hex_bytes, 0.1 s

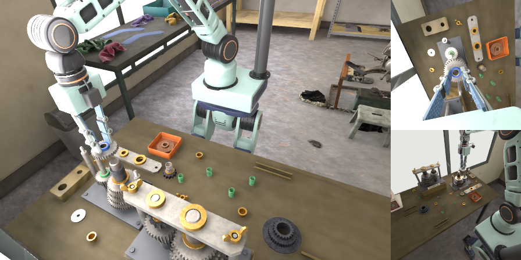R -283 411 468, 0 100 0, 49 0 87, 28. Base. Camera 649, -5 64 77, 100 7 0

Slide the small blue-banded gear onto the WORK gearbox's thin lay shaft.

8AC7DC818800800800FFF800800800
